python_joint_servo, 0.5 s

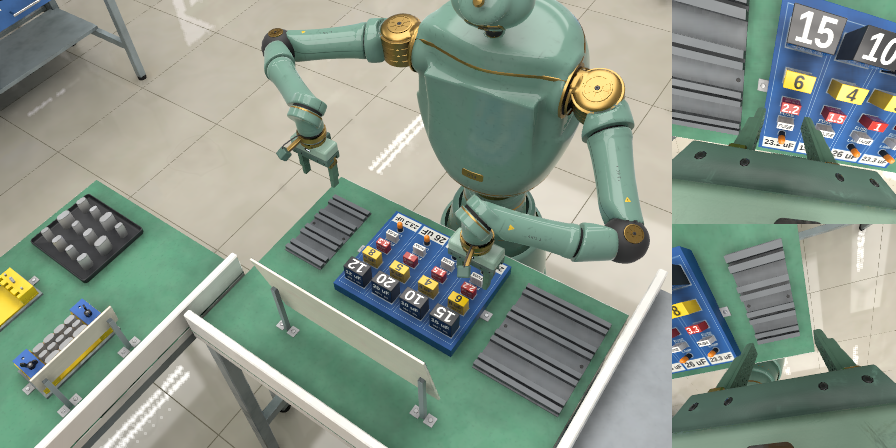R joints 91 69 -80 126 127 -115 98, 396 -296 165, 0 0 -100, -6 -100 0, 80. L joints 70 37 -66 112 118 -131 112, 444 154 104, -1 0 -100, -6 -100 0, 51. Torso joints 293. Base. Camera 1229 506 1333, -47 -44 -76, -57 81 -12
right.servo_j([1.583, 1.200, -1.395, 2.203, 2.218, -2.001, 1.718])
right.gripper.move(0.080)
left.servo_j([1.226, 0.641, -1.148, 1.962, 2.066, -2.278, 1.963])
left.gripper.move(0.051)
torso.move(0.293)
base.move(0.000, 0.000, 0.000)

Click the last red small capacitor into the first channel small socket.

right.servo_j([1.581, 1.200, -1.395, 2.201, 2.215, -1.998, 1.715])
left.servo_j([1.304, 0.936, -1.036, 2.056, 2.314, -2.348, 1.849])
left.gripper.move(0.080)
